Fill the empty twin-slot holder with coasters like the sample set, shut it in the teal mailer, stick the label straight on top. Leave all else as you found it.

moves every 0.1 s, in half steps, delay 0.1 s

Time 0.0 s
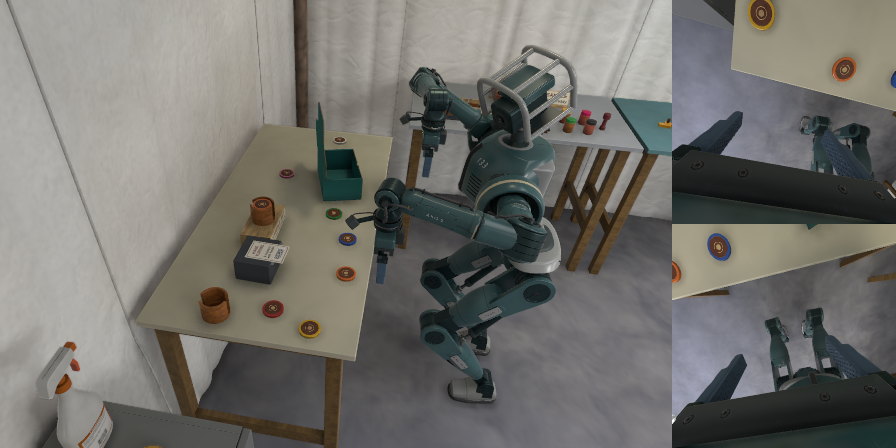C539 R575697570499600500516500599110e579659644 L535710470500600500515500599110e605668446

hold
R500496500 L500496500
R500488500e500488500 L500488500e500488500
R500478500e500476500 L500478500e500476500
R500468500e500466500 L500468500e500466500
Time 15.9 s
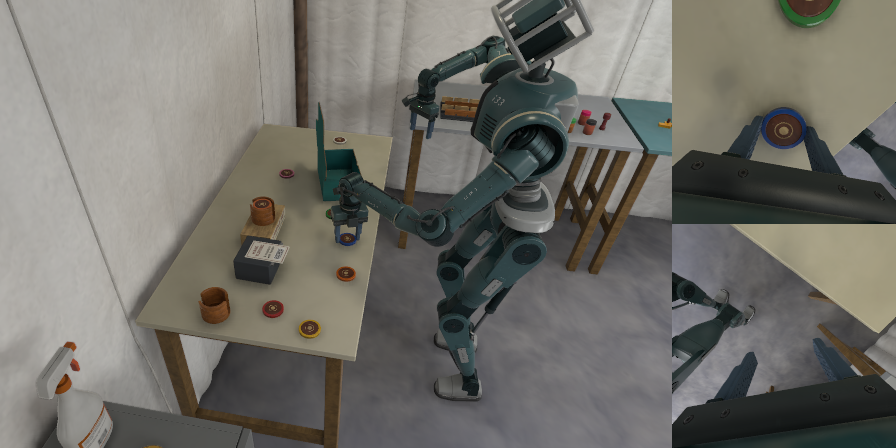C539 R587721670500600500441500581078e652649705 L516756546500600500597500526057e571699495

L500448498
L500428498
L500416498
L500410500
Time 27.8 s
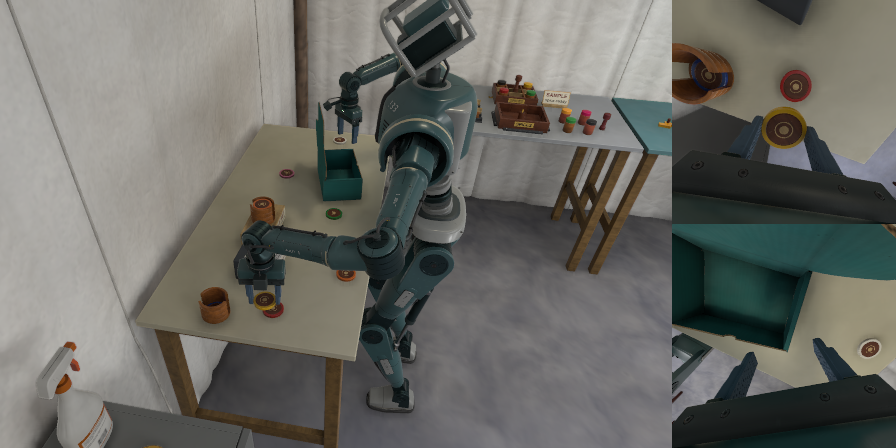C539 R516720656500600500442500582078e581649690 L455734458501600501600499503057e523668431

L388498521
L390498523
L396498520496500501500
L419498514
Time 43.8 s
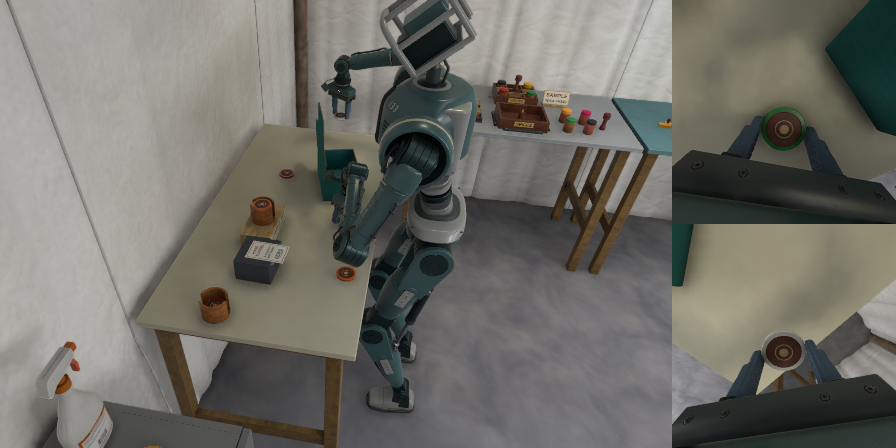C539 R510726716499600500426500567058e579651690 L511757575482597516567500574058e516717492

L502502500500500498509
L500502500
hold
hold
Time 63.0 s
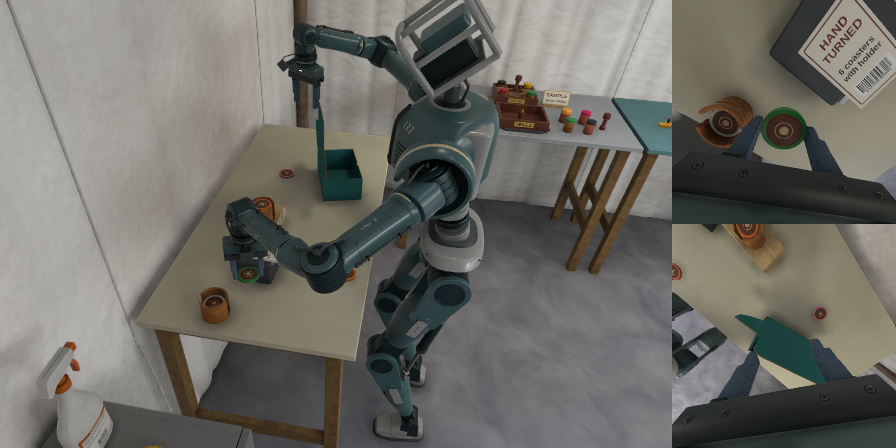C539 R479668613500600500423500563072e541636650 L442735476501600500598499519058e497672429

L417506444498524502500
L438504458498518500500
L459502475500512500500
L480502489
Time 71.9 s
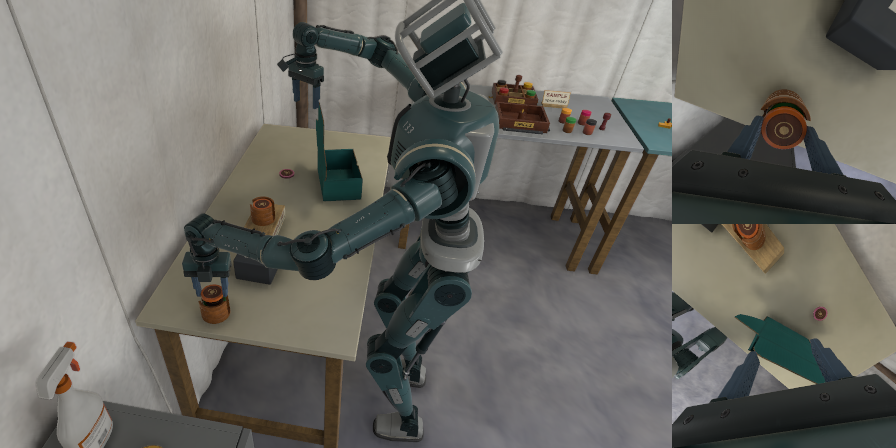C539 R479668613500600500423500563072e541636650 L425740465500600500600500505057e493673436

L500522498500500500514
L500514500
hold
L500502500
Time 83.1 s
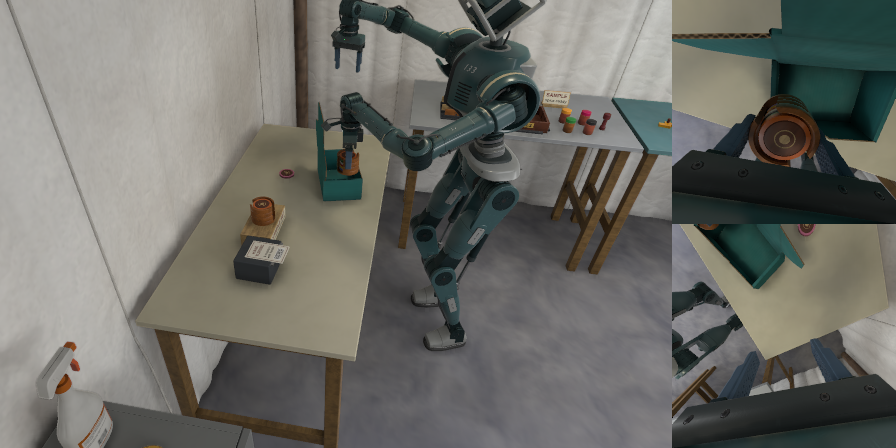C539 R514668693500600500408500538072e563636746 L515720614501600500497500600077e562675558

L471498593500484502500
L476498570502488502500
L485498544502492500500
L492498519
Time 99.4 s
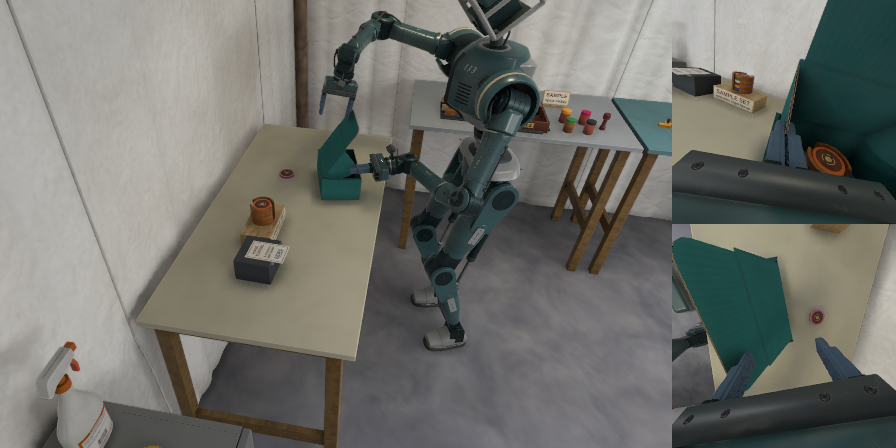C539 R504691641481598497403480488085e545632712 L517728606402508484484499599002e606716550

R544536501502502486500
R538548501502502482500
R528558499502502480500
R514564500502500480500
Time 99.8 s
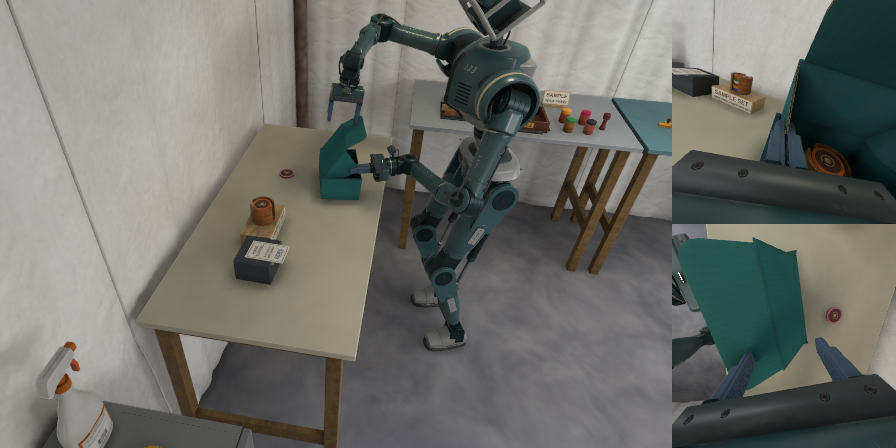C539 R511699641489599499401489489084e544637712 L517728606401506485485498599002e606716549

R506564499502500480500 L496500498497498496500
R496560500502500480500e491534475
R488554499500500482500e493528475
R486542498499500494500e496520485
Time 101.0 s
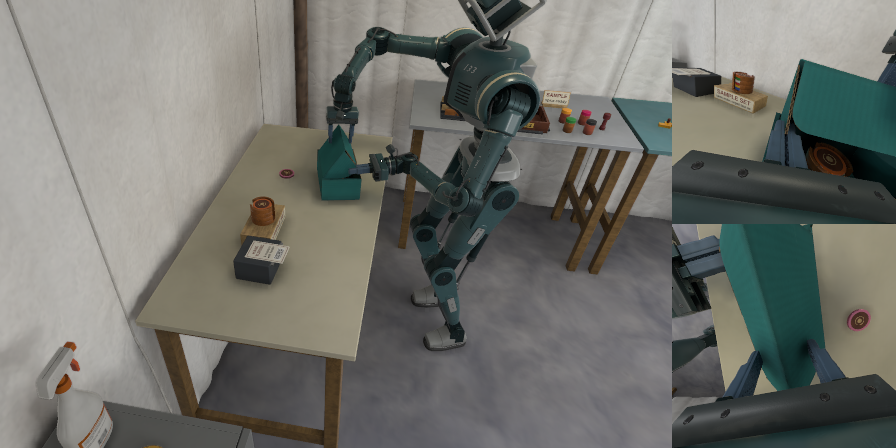C539 R509716641496600499401496489063e542645708 L517728606402508483483500599003e606716550

L500502500
hold
L502502500
L518500502
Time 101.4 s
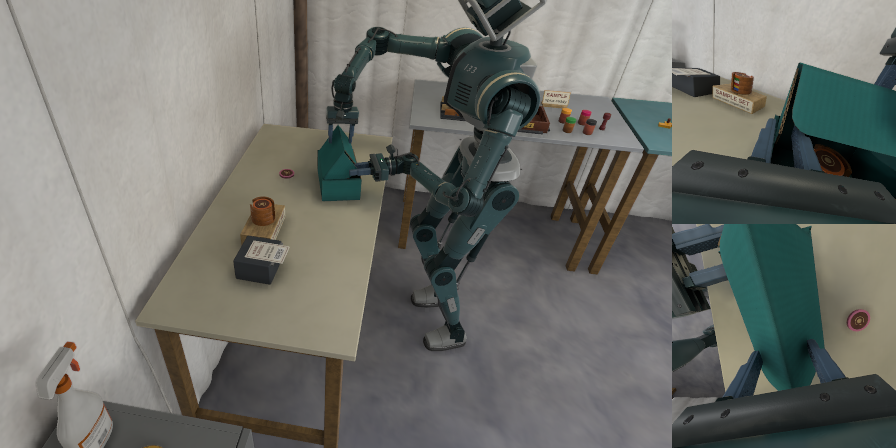C539 R509716641496600499401496489063e542645708 L517728606402507484484499599024e606716549

L536500500
L563496493e531502480
L579488481500498500506e540496467
R504506502499500506500 L565476449e541480443
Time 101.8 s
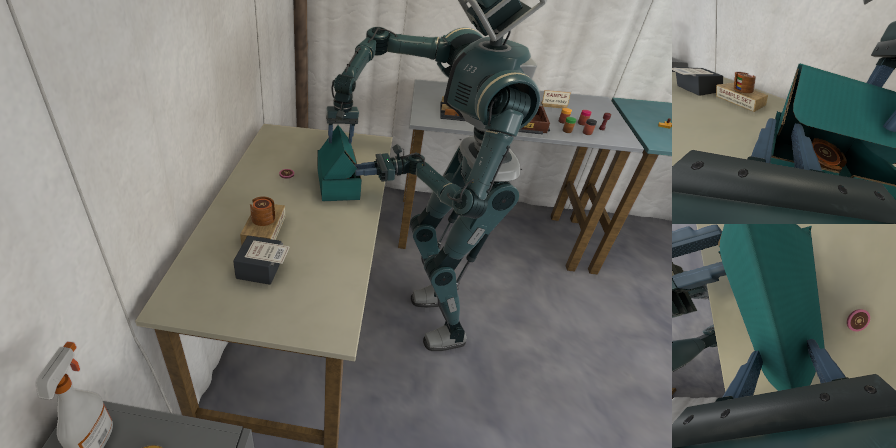C539 R509716641496600499401496489063e542645708 L527728605402508484484499599024e613716545

R506512503499500512500 L538468422e535464424
R512518503499500522500 L519472430
R516526504498500530500 L510480453
R518530504496500534500 L503488478
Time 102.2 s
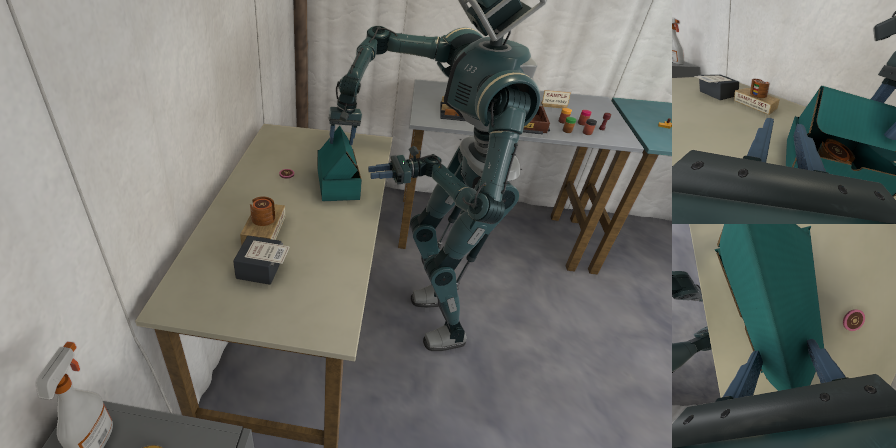C539 R510719641483599498402483489063e543645712 L535722592402508484484499599030e619709532

R516532504496500534500 L501496492
R514530502497500526500
R514526502498500514504e500508500
R516520502501500492500e498502496
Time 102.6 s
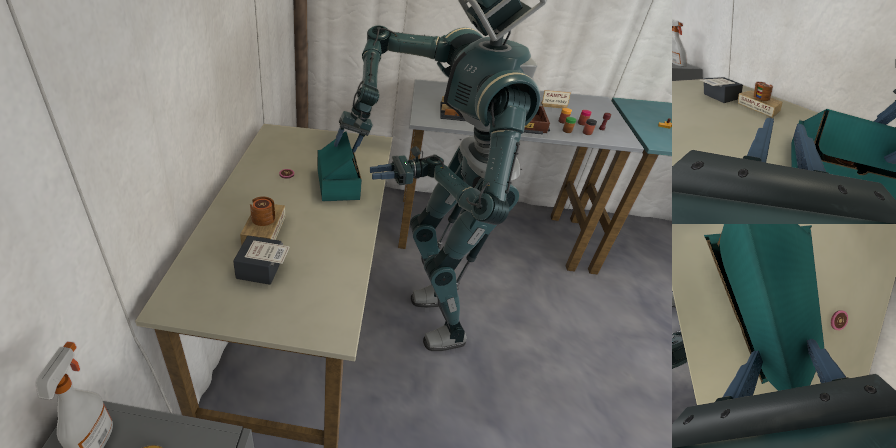C539 R513724641462592495408462490063e543646714 L535721590402508484484499599030e619709531

R516514502503500476508e499502494
R516516502504500464500e497506490
R516518502505500460500
R516520502503500462500
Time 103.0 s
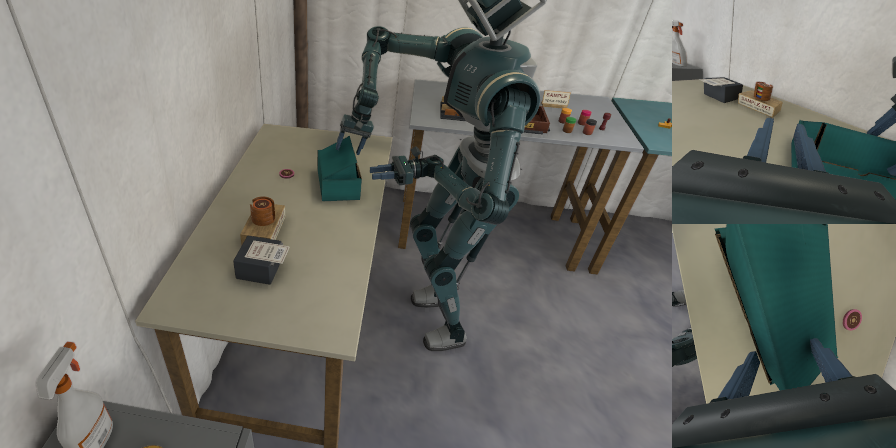C539 R516727642478597497403478489071e543647712 L535721590402507484484499599030e619708531

R516528502502500468503
R512526501503500476500
R508524501502500484500
R506514501501500490500
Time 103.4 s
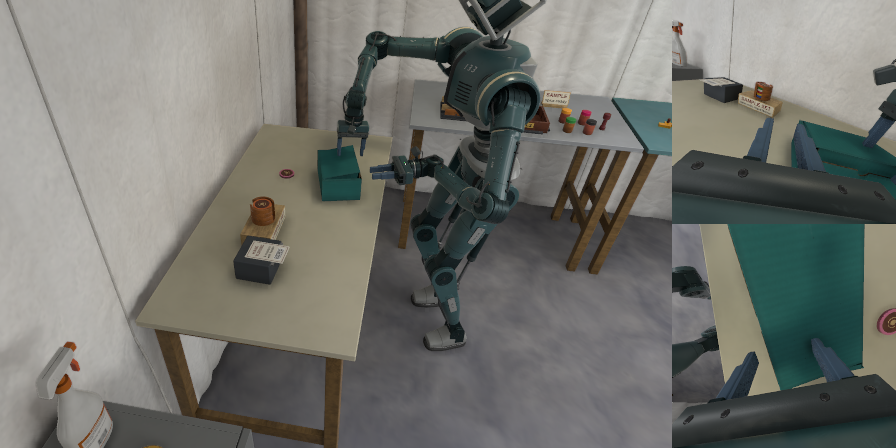C539 R519731642497600499401497489075e542651710 L535721590402508484484499599030e619708532

R502506500
R496492498
R489478495
R475454487
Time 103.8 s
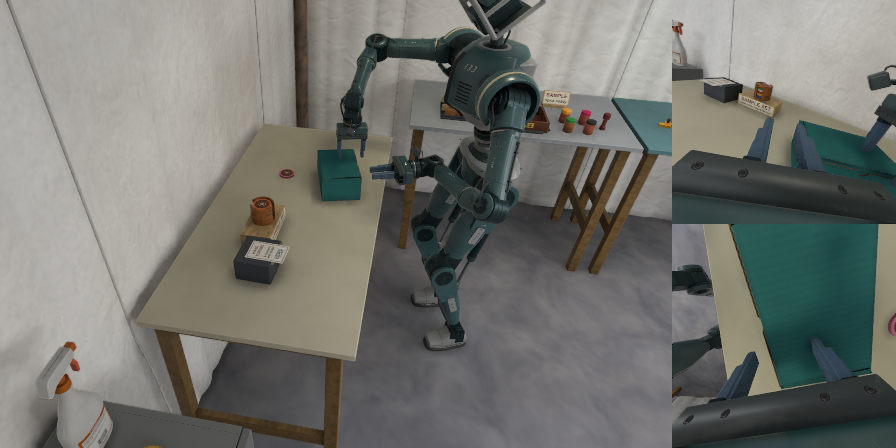C539 R519731642500600500401500489074e542651709 L535721590402508484484499599030e619708532

R466434484
R460424483e496464479
R462428483e497466477
R469444486e498476482
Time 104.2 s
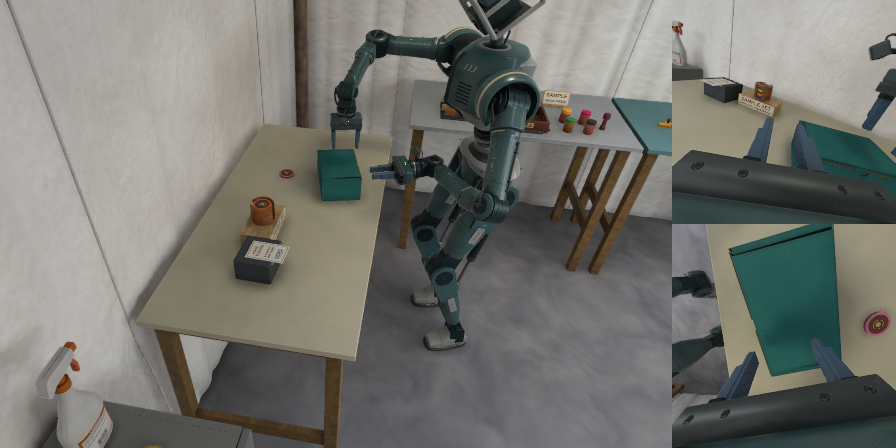C539 R511718639500600500401500489074e541645705 L535721590402508484484499599030e619709531

R481466492e499484488
R492486497
hold
R500500500
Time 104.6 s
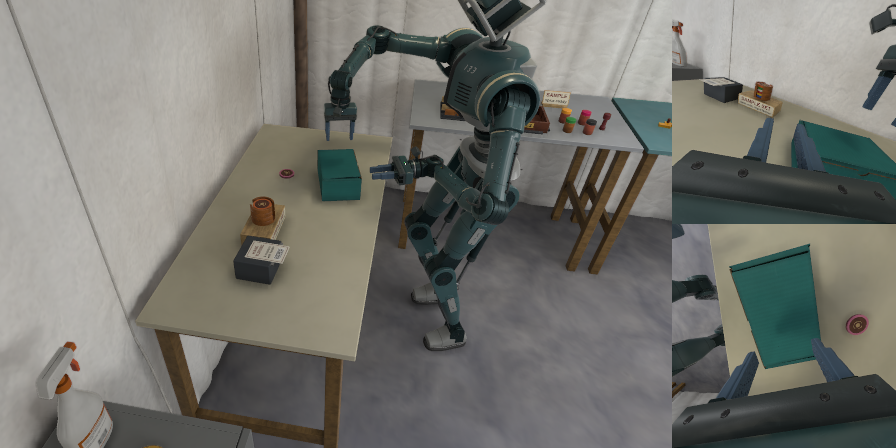C539 R508711637500600500401500489074e541642703 L535721590402508484484499599030e619709531

hold
hold
B502503503
B507508510
B512514517
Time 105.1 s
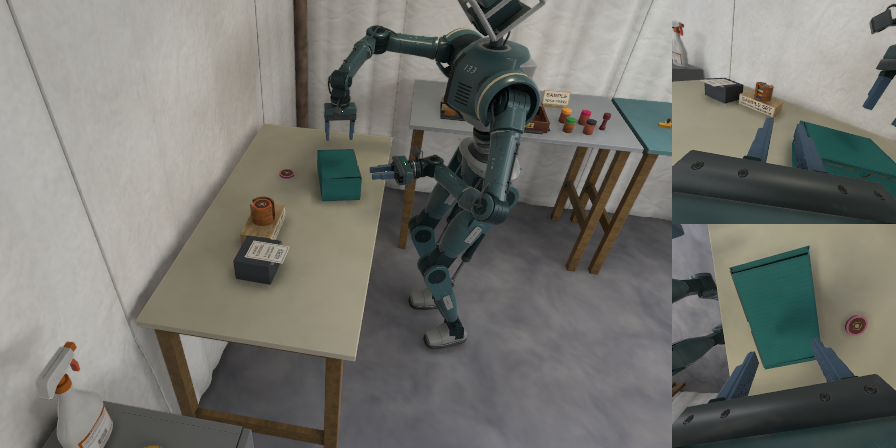C539 R507711634500600499401500488074e540642701 L535721588402507483482499598030e619709530

B516520524
B519525529
B522529534
B524532538
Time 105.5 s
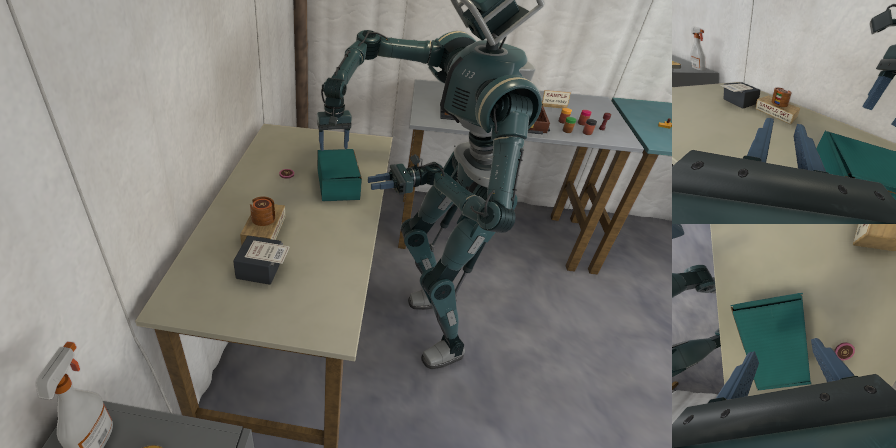C539 R501711612500600499402500479074e528642682 L533721568404508475474499597030e622709518

B527535542
B528537544
B529538545
B528538545
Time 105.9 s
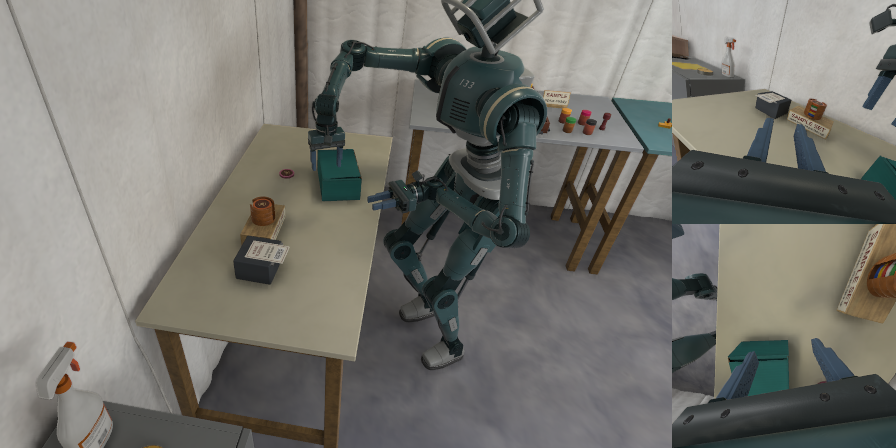C539 R496711578501600500406500467074e514642650 L533721538408508462462499593030e628709499

B528537543
B526535541
B524531538
B521527533
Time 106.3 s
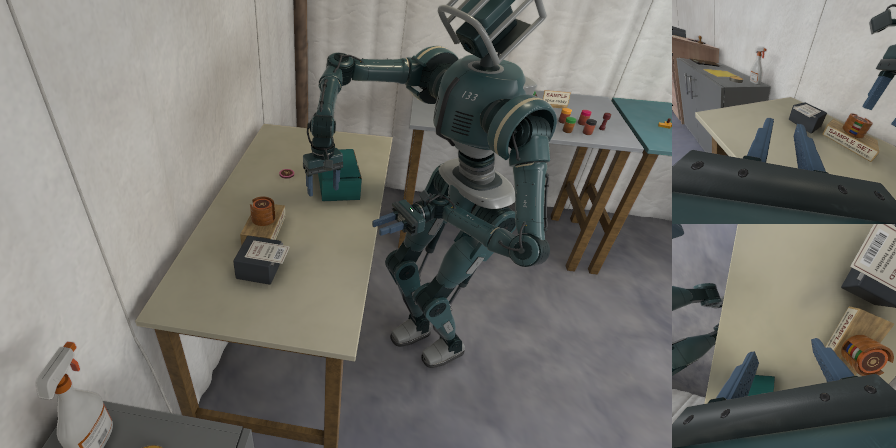C539 R495711544501600500410500456074e504642618 L537721509413508451451499587030e636709483

B518523527
B514518521
B509512515
B505506508
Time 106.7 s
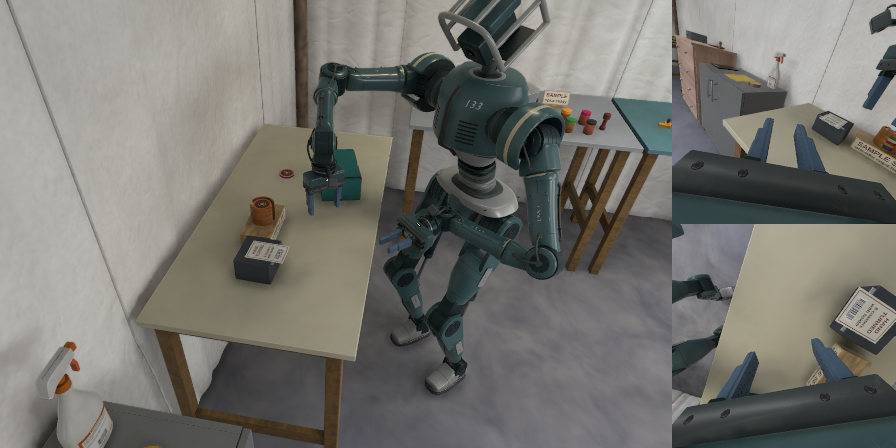C539 R497711526500600500414500450074e501642600 L540721494416508446445499584030e641709474

hold
hold
hold
hold
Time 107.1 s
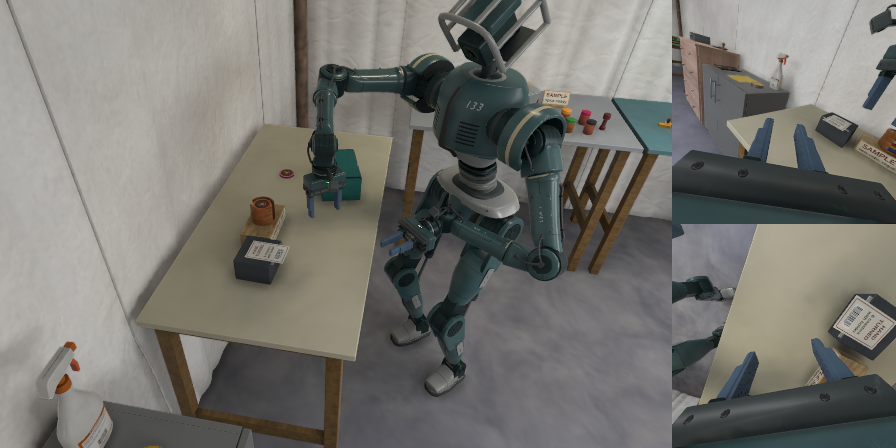C539 R497711525500600500414500449074e500642600 L541721494417508445445499583030e641709474

hold
R495506497499502506460 L500500488
R491512492495504516460 L498498476
R486522485489508526461 L497496454
R479532480486512536500 L495494441
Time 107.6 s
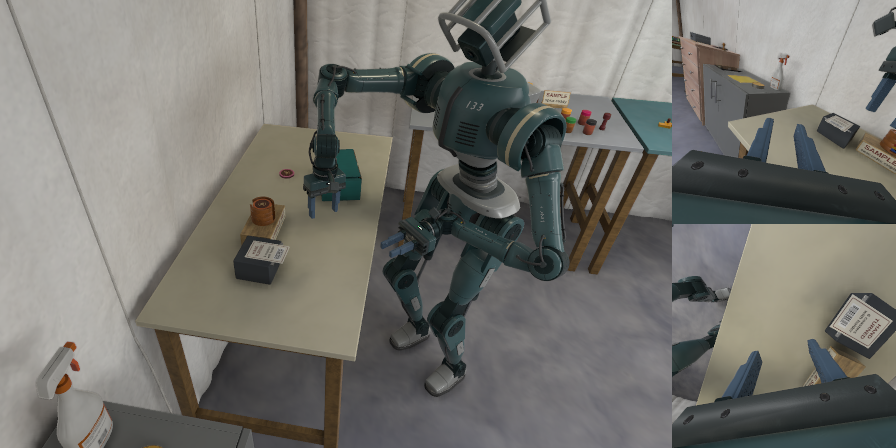C539 R495713524493600497413492451056e500642599 L540721490417508445445499583030e643706471

R474536477483514544500 L496496449
R472536476484514546500 L499498467
R472536476484514546500 L500498484
R474534477484514546500e514512462
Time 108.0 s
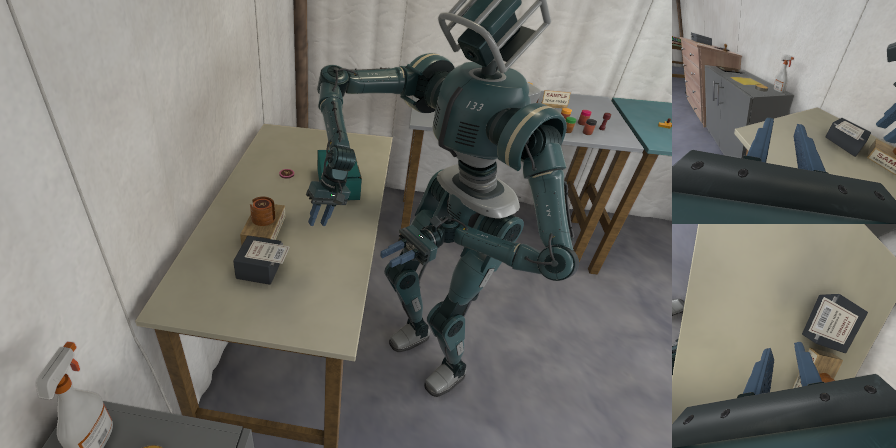C539 R490720519461591488416460463030e502644595 L540720480417508445445499583030e645702467

R474534477481514547500e517518456
R473532479481514547500e519532453 L500500500
R473530479483514548500
R473530479483514548500
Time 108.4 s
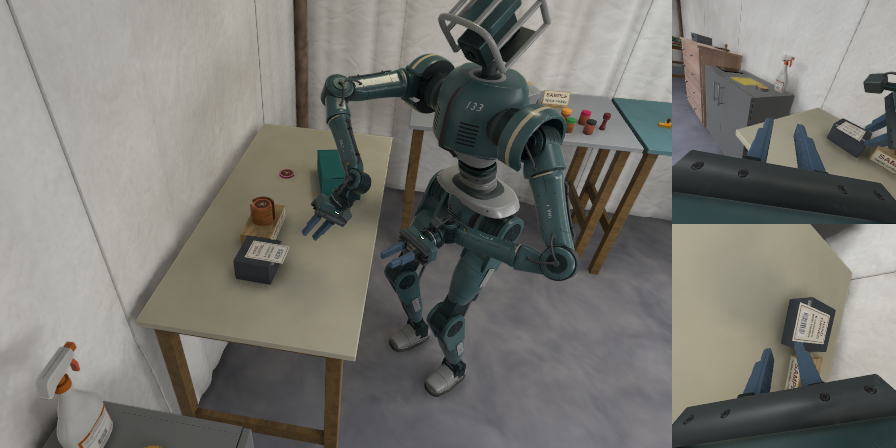C539 R484728515431571483433429478030e506650584 L540719480417508445445499583030e645702467

R476528478481514547500e532576458
R477528479482514545500e538588464
R478528482482514545500e546596467
R480526483484514542500e552598475
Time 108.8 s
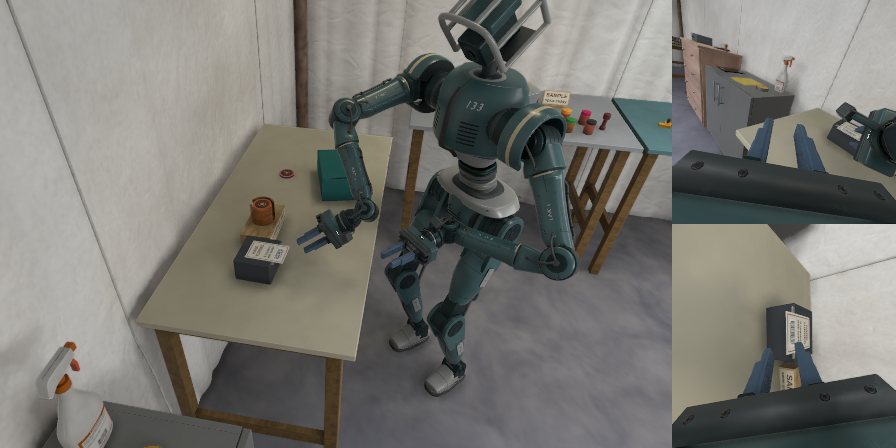C539 R479733510410541484459409494030e514668576 L540719480417508445445499583030e645702467

R487520487489510533500e547576484
R491512495494506522500e534546490
hold
hold
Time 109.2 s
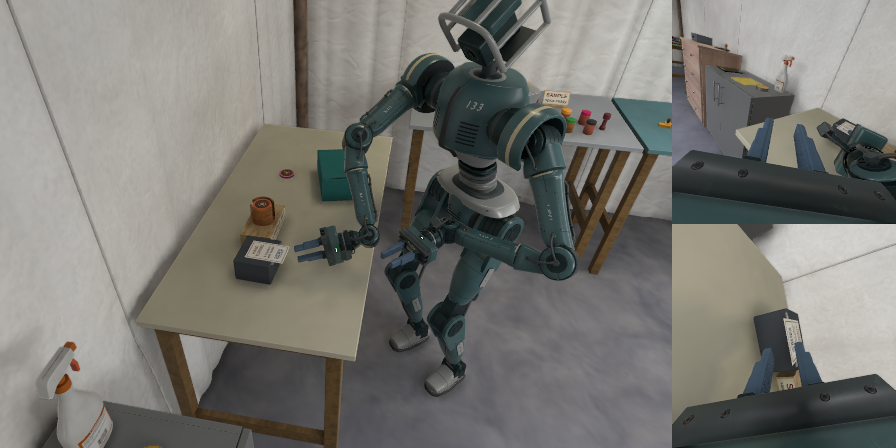C539 R477737508403520487479402503030e522680573 L540720480417508445445499583030e645702467

R498500499500500500500
hold
hold
hold
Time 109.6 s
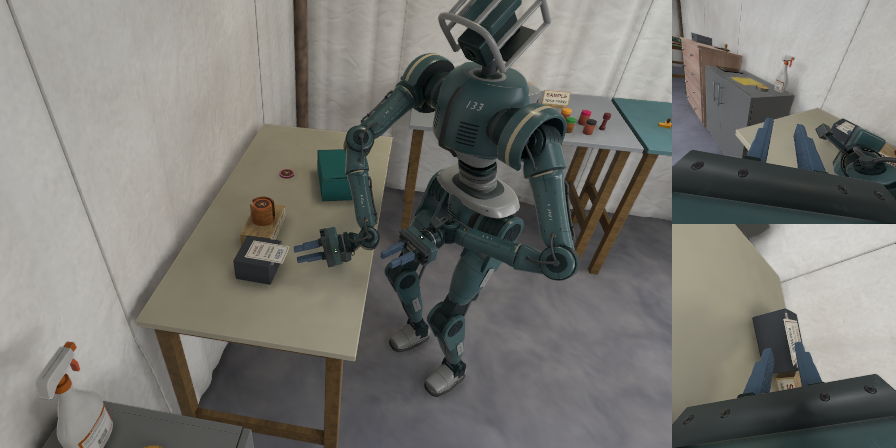C539 R477737508403520487479402503030e522680573 L540720480417508445445499583030e645702467

hold
hold
L499502502
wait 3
R486498503e495506509
R472496504497502501490e494510515
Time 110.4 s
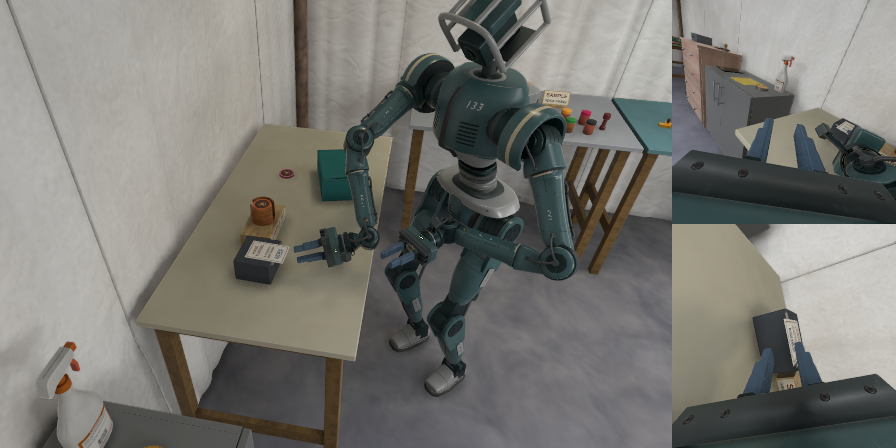C539 R476737507403520487479402503030e521680574 L540720480417508445445499583030e645702467

R463494503
R463492499
R467490497
R474492496500500500480
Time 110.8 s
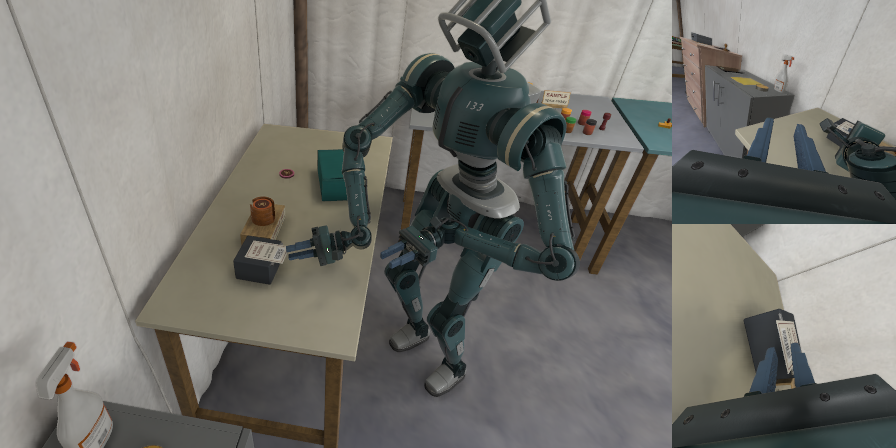C539 R469736508403520488480402505020e520680575 L540720480417508445445499583030e645703467

R484494500
R494498499
hold
hold
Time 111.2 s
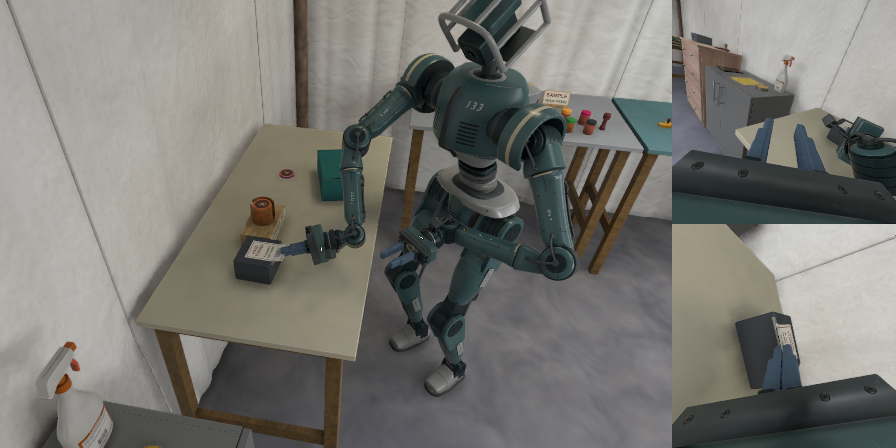C539 R466735508403520488480402505000e520680575 L540720480417508445445499583030e645702467

L500500500
hold
hold
R498490499
R498474499
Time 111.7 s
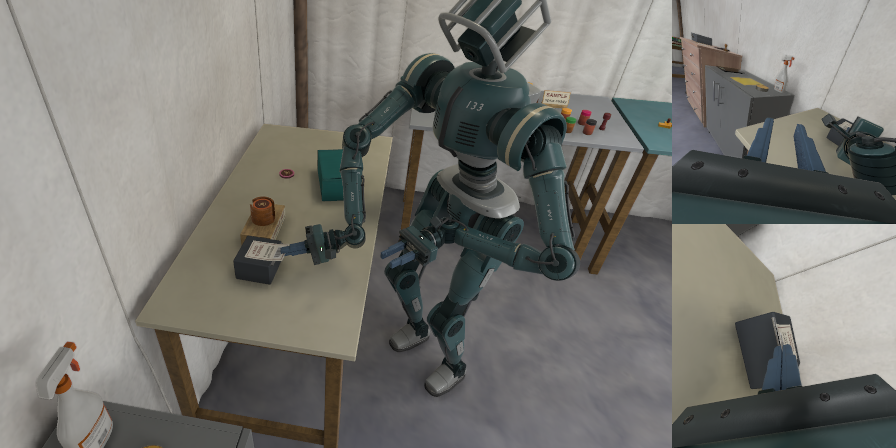C539 R466734508403520489480402505000e520680575 L540720480417508445445499583030e645702467

R500450500
R504432500
R518422497502500508500
R538426495504500516500e491462495
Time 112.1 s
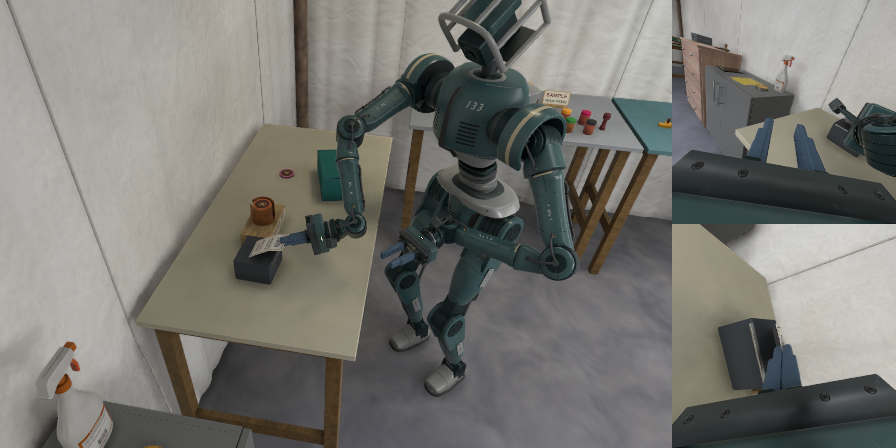C539 R468721507402518488482402504000e514672578 L540720480417507445445499583030e645702467

R556444492506500522500e508478479
R564462490505500524500e519494472
R555478491504498521500e520502475
R534486494502500515500
